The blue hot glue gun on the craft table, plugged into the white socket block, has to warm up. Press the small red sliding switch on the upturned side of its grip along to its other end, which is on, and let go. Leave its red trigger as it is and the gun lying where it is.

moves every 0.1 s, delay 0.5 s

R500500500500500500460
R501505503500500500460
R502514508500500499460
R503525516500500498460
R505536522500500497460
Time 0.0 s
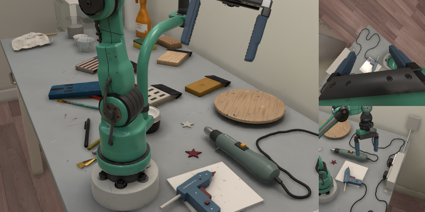C527 R521536367473588461405482524076

R506545526500500496472
R506548527501499496500
R506548525501499496500
R506549525501500496500
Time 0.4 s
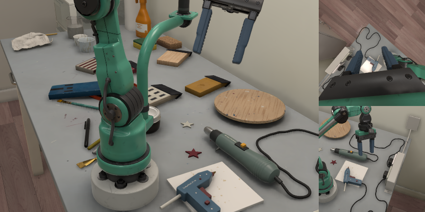C527 R521540369474588461405483524036

R506549523501500496500
R505550522500500497500
R504551519500500497500
R504552517501499496500
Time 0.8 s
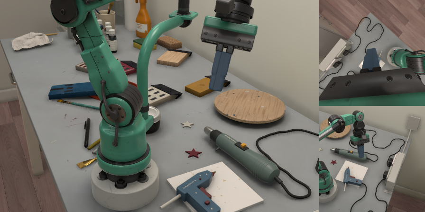C527 R523558380479590461404488523000

R503553513501499496500
R503552509501500496500
R501546503500500497500
R500539499500500497500
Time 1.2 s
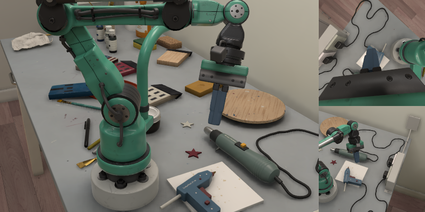C527 R525579389483590461403492523000

R499529497
R499519497501500499500
R499509497
R499504498
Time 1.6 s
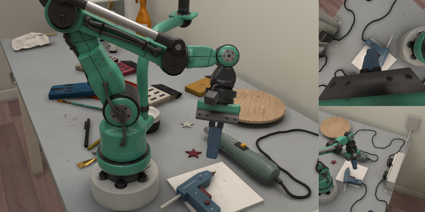C527 R527600394489591461403497523000

hold
hold
hold
R499504494
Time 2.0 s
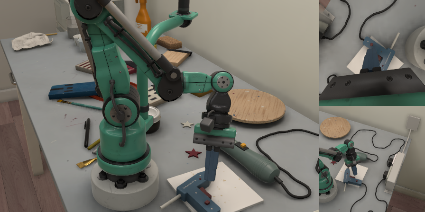C527 R526611393491592462403499523000

R497508489
R497512486
R497515487
R498513491
R499509496
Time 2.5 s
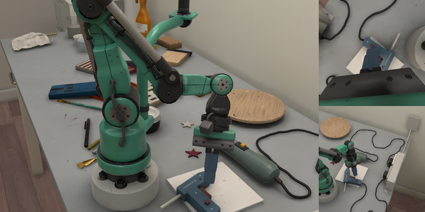C527 R526611392491592462403499522000

R500505499
R500504500
R500504500
R500504501
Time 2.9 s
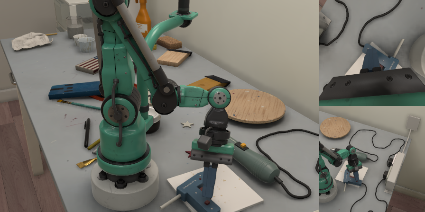C527 R525617387491592462403499522000

R499503502
R498503502500500499500
R497503503
R496503504
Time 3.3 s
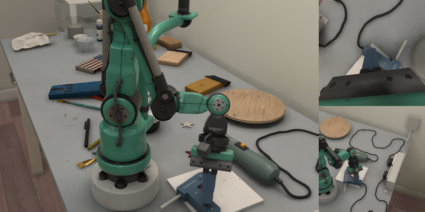C527 R525619386491592462403499522000

R496503504
R497503503
hold
R499503501
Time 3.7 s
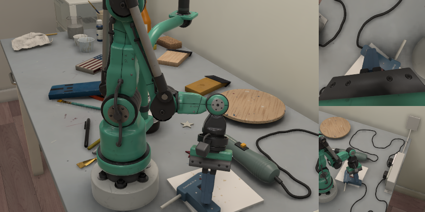C527 R524619387491592461403500522000

hold
hold
R499496501
R499487501501500500540
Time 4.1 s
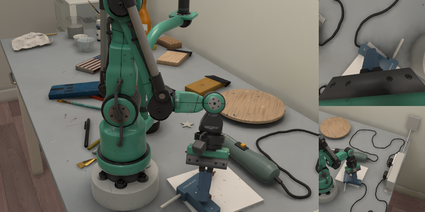C527 R523619388491592461403500523000

R501476503500500500540
R502469505500500500540
R502465507500500500540
R502463509500500500540
R501467509500500500540
R501478507500500500538
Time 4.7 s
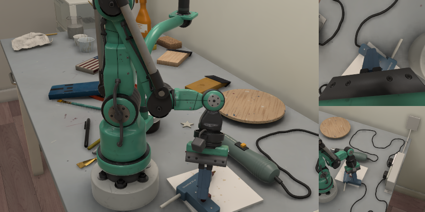C527 R523617388491592461403500522000

R501488504
hold
hold
hold
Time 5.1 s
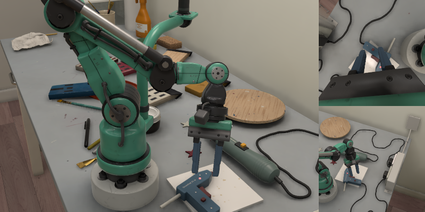C527 R524603391491592461403500523038

hold
hold
hold
hold
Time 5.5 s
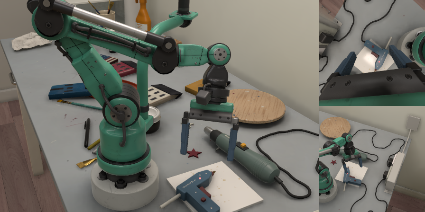C527 R524597393491592461403500523076

hold
hold
hold
hold
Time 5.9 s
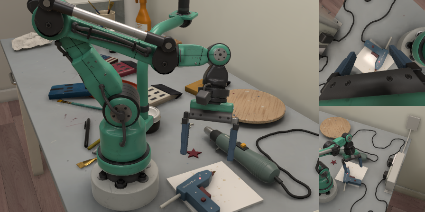C527 R524597393491592461403500523076

hold
hold
hold
hold
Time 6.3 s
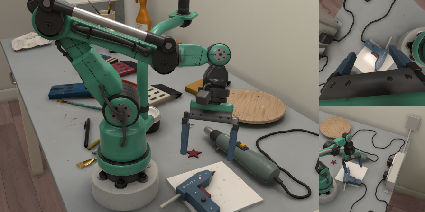C527 R524597393491592461403500523076

done
